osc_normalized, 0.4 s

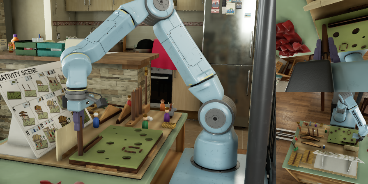R 462 227 131, 1 0 -100, 0 -100 0, 16. Base. Camera 4 1089 446, 29 -93 -21, -96 -30 0

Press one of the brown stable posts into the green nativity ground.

[0.004, 0.002, 0.050, 0.000, 0.000, 0.000, 0.99, 0.000, 0.000, 0.000]
